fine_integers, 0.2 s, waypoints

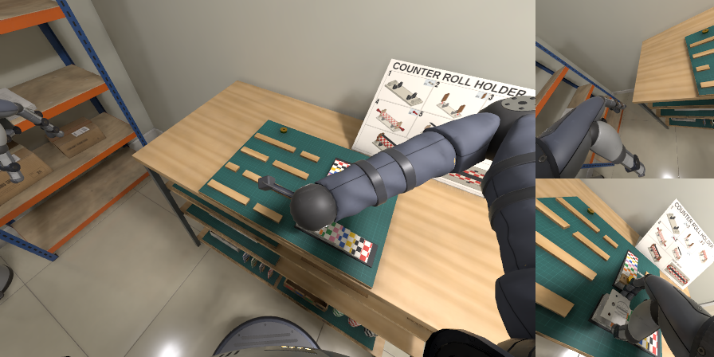R 396 -141 71, 0 -3 -100, 81 -58 2, 52, tips 14 13 125, 24 79 125, 6 80 125, -10 43 56, -22 42 51. L 449 414 270, 0 0 -100, -100 0 0, 96, tips 15 12 123, 23 -106 124, 6 -106 125, -10 -40 67, -21 -39 60. Base. Head -3 51. Camera 126 -4 560, 63 -4 -78, -6 -100 0
39639,-14090,7127,27708,14212,-241,5151,1446,1306,12473,2376,7931,12515,648,7982,12540,-1001,4323,5560,-2200,4160,5065,44927,41408,27043,-22225,22201,48,9600,1506,1229,12299,2320,-10555,12428,594,-10616,12531,-992,-3995,6652,-2104,-3910,6001,0,0,0,-586,8912

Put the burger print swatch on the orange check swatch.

39654,-14078,6917,27702,14215,-219,3685,1502,2539,12362,2358,7235,12471,630,7382,12445,-1013,4347,5548,-2150,4167,5095,44905,41396,27057,-22224,22201,45,9600,1501,1196,12309,2261,-10564,12424,550,-10617,12530,-995,-4020,6635,-2143,-3924,6023,0,0,-1,-580,8912
